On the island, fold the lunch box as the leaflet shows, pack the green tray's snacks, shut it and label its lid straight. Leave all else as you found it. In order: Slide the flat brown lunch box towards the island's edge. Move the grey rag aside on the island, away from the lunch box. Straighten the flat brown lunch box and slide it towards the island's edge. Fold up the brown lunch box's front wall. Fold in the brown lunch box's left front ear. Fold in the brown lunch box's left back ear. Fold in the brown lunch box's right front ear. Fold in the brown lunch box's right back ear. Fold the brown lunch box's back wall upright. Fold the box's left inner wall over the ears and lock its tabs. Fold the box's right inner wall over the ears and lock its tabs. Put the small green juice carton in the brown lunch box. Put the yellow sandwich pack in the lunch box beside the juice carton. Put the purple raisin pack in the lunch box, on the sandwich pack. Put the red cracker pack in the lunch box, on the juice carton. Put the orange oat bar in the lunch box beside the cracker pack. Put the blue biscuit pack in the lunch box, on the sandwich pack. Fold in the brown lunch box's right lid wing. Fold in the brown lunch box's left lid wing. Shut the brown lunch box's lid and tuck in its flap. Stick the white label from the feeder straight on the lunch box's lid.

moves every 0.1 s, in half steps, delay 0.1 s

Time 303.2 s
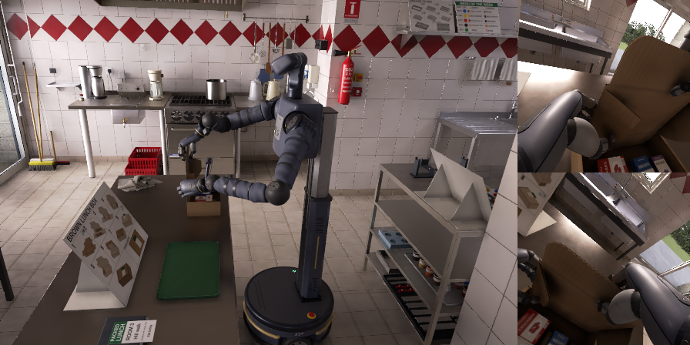C523 R419658662497600499401497483000t515541622i520554623m506553625r487553620l472553609e455635744 L424683638484556582599503517022t515471624i521436625m504431625r487436622l473435609e523650559

L498500501t501491498i500506499r500503499
Lm500502500
L500498500t500492498i500507498m500502500l500501500
Rt503523489l500499500 L499498498t500491498i500507498m500503500r501503499l500502500
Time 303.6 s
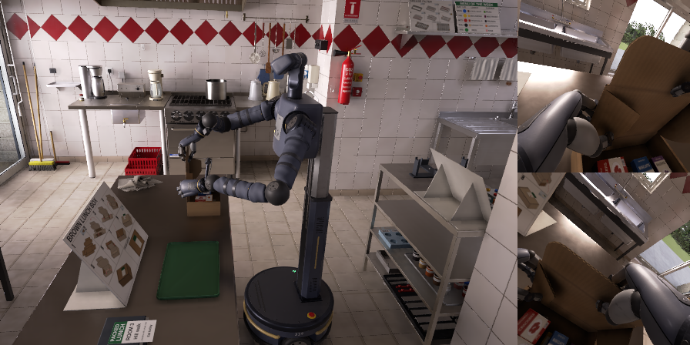C523 R419658662497600499401497483000t515541623i520554623m506553625r487553620l472553609e455635744 L424683638484556582599503517015t515466623i521438625m504434624r487437621l473436609e523650559

Lt500491498i499508498
L498500501t500491497i499509497m500503499r500503499l500502500
L498500501t500490497i499510497m500503499l500502500
Lt501490497i500510497m500503500r500502500
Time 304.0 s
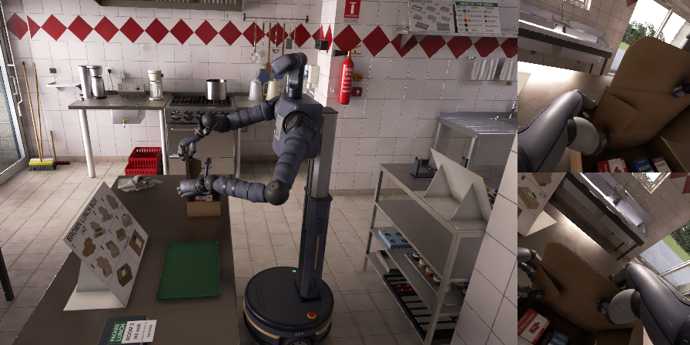C523 R419658662497600499402497483000t515541623i520554623m506553625r487553620l472553609e455635744 L423683638484556582599503517006t515461622i520441624m504438623r487440621l473439609e522650559

L502500499t501491497i500510497m500502500r500502500
L504500495t501490497i500511497m500503500r500503499l500502500
L505500494t501489496i499512496
L504498492t501487495i499514495m500503499r501503499l500502500
